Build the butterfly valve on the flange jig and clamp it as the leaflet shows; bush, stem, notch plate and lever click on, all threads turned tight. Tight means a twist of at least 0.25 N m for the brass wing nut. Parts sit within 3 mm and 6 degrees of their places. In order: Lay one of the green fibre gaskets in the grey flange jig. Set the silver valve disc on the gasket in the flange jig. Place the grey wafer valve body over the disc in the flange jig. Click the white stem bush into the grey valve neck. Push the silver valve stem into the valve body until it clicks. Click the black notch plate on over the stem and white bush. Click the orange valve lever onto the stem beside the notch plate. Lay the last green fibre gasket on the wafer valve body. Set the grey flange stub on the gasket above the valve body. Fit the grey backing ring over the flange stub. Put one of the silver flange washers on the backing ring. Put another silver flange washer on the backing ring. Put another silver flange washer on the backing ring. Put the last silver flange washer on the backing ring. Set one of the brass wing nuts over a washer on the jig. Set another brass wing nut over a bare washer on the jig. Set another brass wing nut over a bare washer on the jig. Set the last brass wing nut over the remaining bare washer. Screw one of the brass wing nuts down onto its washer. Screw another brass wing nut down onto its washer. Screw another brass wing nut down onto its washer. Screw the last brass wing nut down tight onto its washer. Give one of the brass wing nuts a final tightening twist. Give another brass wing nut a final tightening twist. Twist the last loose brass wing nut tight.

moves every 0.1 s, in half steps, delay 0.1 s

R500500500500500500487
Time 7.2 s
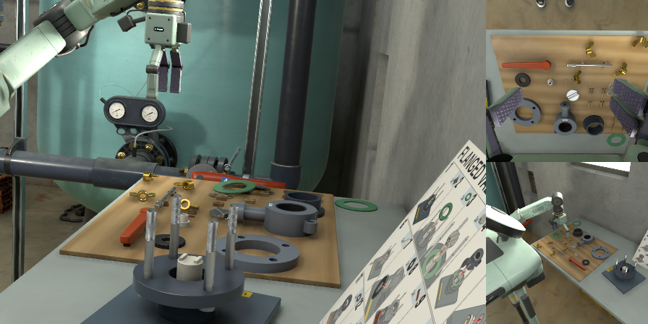C512 R466533555500600500511500599120e405507612

R506508509500498500500
R517520525501494498500
R530536546501488496500
R543550563500482494500
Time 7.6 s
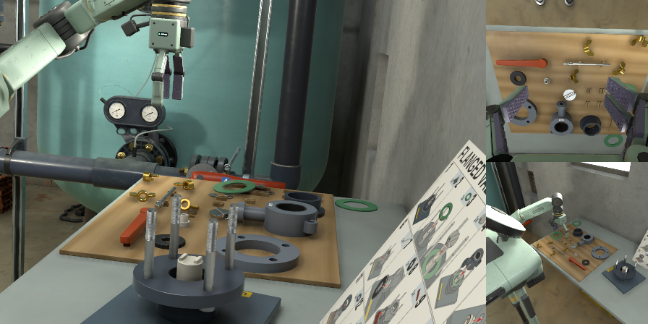C512 R469536559501600501508499600107e405509613

R553562578500478494500e485536520
R556566585500478494500
R556566585502478491500
R556568585502476491500
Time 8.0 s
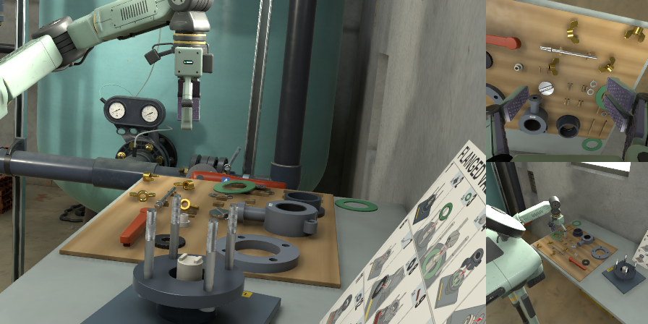C512 R480549575505600501493500600107e403516617

R559570586501476489500
R559570588499476490500
R556566585500478492500
R559566586500478492500
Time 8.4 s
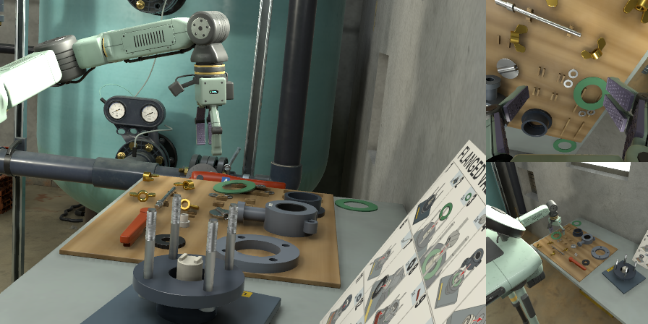C512 R492564594510599502476501597107e403526620

R554562577499480490500
R546554567500482492500
R533544549500486494500
R519536526501492496500
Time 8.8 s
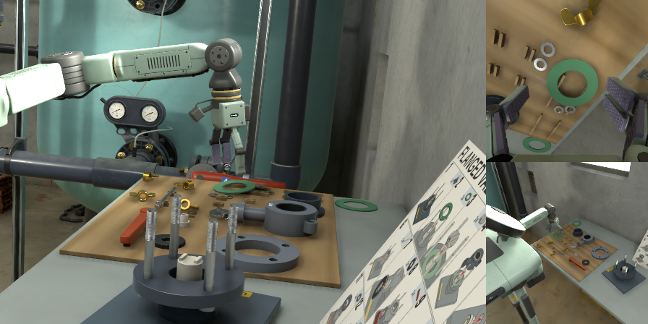C512 R503577609515599503462503593107e406533620

R508522508
hold
R500500500
hold
hold
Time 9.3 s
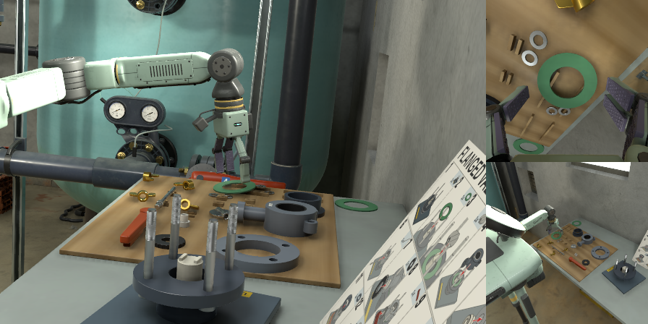C512 R504581611516599503461503592107e406536621

R502512500502500501500
R502526500505498503500
R502528500
R500520500502500501500
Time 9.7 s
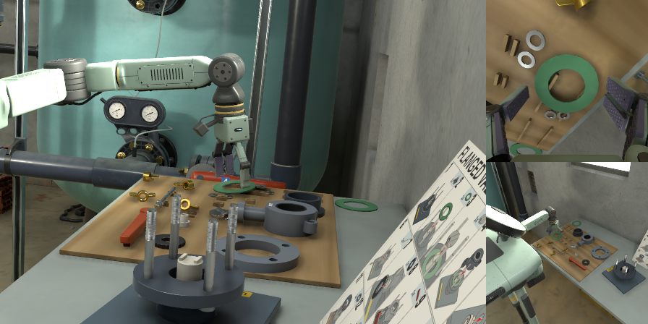C512 R505585611515599506460501592107e407537620

R500510500
hold
hold
R500500500500500500486
hold
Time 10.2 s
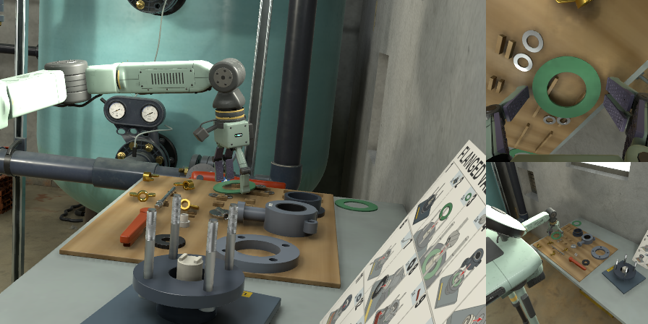C512 R505586611514599506460500592107e407537620

hold
hold
hold
hold
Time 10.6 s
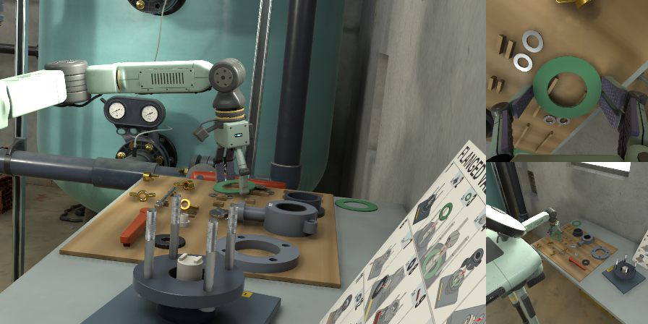C512 R505586611514599506460500592095e407537620

hold
R498500500500500500497
hold
R500500500
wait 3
R500482494
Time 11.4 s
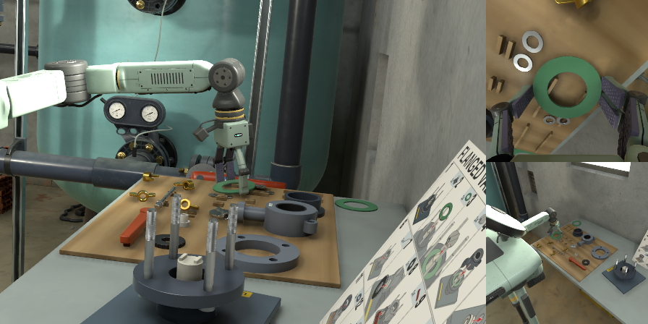C512 R504586611514599506460500592095e407537621

R498466484500498500500
R497458455498494500500
R494460425496488501500
R494458403497486503500
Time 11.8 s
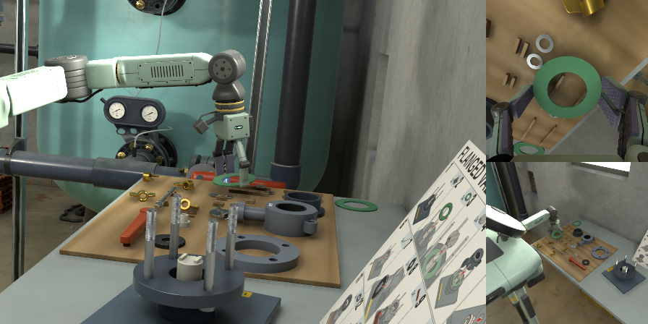C512 R504580607514599506458501591095e408534620

R493452388497484503500
R491450383497482503500
R491450381497482503500
R491452383497482503500
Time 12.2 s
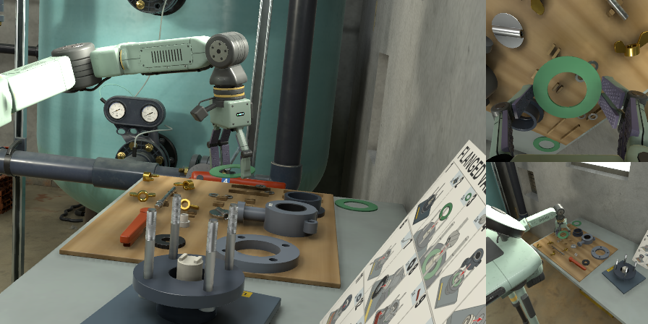C512 R502570584512599505447502585095e414527616

R492452380496484501500
R492454380495484503500
R490456379495482503500
R492460378497482503500
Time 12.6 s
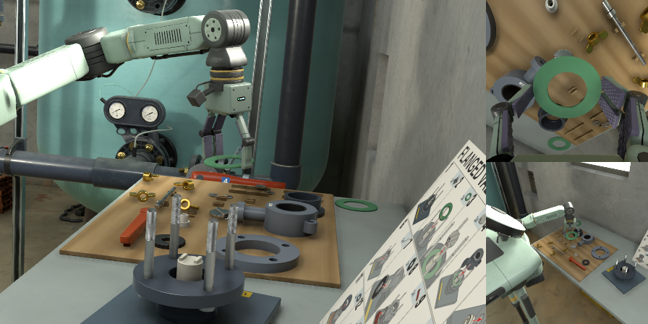C512 R500560559510599505437503578095e423519609

R492464378497482503500
R491468374497482503500
R492472376497482503500
R492476376496482501500
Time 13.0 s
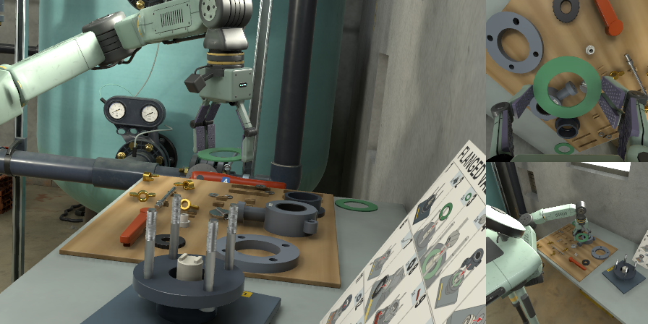C512 R498552532507600504427503568095e435510596

R491480374496482501500e562498427
R489486375497482503500
R491492374497480503500
R491492374497480503500
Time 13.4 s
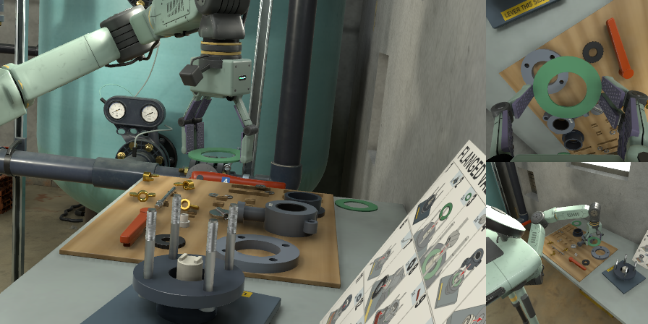C512 R496548505505600503418502557095e448507579

R491496374496482501500e546504406
R493500374496482501500e547518400
R491502374497482503500e538514396
R491500374497482503500
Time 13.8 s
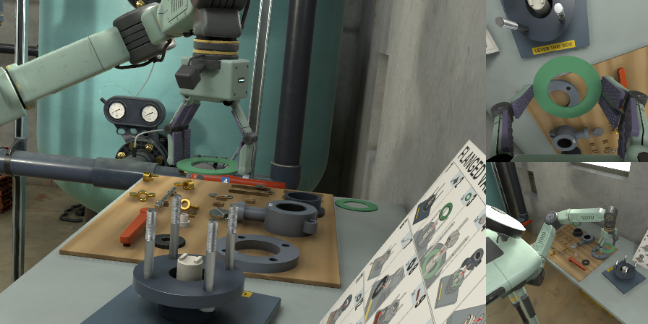C512 R494547478503600502411502545095e458507558

R490500379496482501500
R493500399498484500500
R496502419498488500500
R498510451498494500500
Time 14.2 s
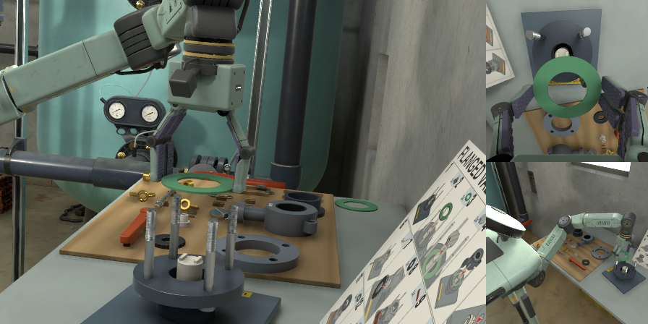C512 R492547453500600501405500532095e462507535

R500518477
R500514494
hold
hold
